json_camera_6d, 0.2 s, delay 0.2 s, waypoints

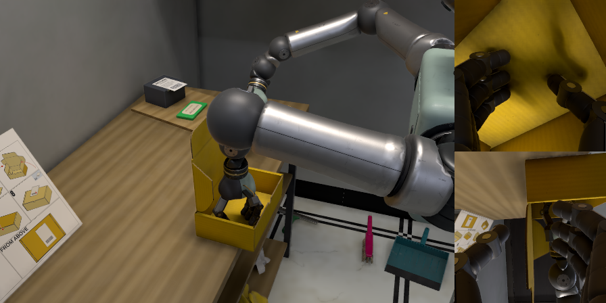R 44 -52 1327, -30 90 -33, 93 19 -33, 45, tips 0 -32 145, 23 31 147, 0 30 147, -23 31 147. L 26 175 1176, 3 84 54, -91 25 -33, 39, tips 0 27 144, 23 -29 146, 0 -29 146, -23 -29 146. Base. Camera 799, -2 -84 -54
{"right": {"position": [0.044, -0.052, 1.327], "rotation": [0.232, 0.403, 0.885, 0.926, 0.186, -0.327], "gripper": 0.045, "thumb": [0.000, -0.032, 0.145], "index": [0.023, 0.031, 0.147], "middle": [0.000, 0.030, 0.147], "ring": [-0.023, 0.031, 0.147]}, "left": {"position": [0.026, 0.175, 1.176], "rotation": [0.417, 0.482, -0.771, -0.908, 0.253, -0.333], "gripper": 0.039, "thumb": [0.000, 0.027, 0.144], "index": [0.023, -0.029, 0.146], "middle": [0.000, -0.029, 0.146], "ring": [-0.023, -0.029, 0.146]}, "base": [0.000, 0.000, 0.000]}

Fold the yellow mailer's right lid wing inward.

{"right": {"position": [0.043, -0.037, 1.298], "rotation": [0.243, 0.403, 0.882, 0.919, 0.195, -0.342], "gripper": 0.044, "thumb": [0.000, -0.032, 0.144], "index": [0.023, 0.032, 0.148], "middle": [0.000, 0.031, 0.147], "ring": [-0.023, 0.032, 0.147]}, "left": {"position": [0.027, 0.184, 1.180], "rotation": [0.417, 0.478, -0.773, -0.908, 0.253, -0.334], "gripper": 0.044, "thumb": [0.000, 0.031, 0.145], "index": [0.023, -0.030, 0.147], "middle": [0.000, -0.030, 0.147], "ring": [-0.023, -0.029, 0.147]}, "base": [0.000, 0.000, 0.000]}
